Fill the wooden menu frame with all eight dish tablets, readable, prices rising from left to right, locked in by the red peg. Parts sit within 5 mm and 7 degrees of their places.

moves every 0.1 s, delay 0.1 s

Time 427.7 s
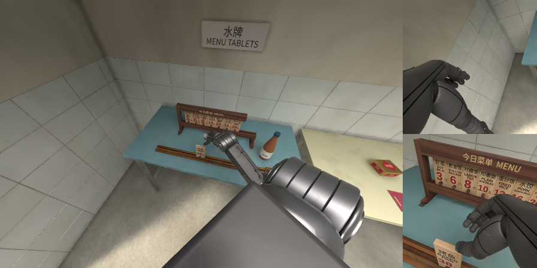C547 R506641365448584514526500596023t513521605i518557605m504557605r489557602l477559592e566625277 L394531266500600500562500421080t513510603i518411604m503410605r489410602l476412586e408501173 E461547

R490537496
R497527498
hold
hold
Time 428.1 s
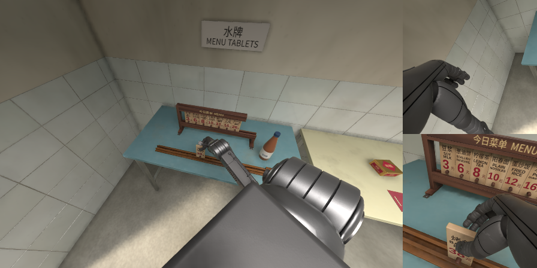C547 R503650365447584514526500597023t513521605i518557605m504557605r489557602l477559592e563626274 L394531266500600500562500421080t513510603i518411604m503410605r489410602l476412586e408501173 E461547

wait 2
R501501499
Rt500507500i500494500m500495500r500495500l500495500
hold
Ri500494500m500494500r500495500l500495500
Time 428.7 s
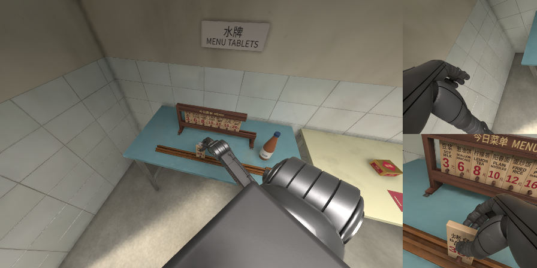C547 R504650365447584514526500597015t513525605i518553606m504554606r489554602l476555592e563626274 L394531266500600500562500421080t513510603i518411604m503410605r489410602l476412586e408501173 E461547

Rt500506500i500494500m500494500r500495500l501495500
Rt500506500i500494500m500494500r500495500l501495500
Rt500506500i500494500m500494500r500495500l500495500
Rt500504498i499497499m500499499r500493500l500493500
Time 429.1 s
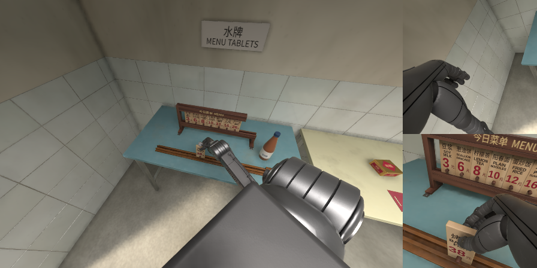C547 R504650365447584514526500597007t513528606i518548606m504549606r489549602l477550592e563626274 L394531266500600500562500421080t513510603i518411604m503410605r489410602l476412586e408501173 E461547

Rt501510496i499496498m500499498
Rt501515494i499495497m500498498r500498499
Rt501516494i500494497r501497499
R500492500t501515495
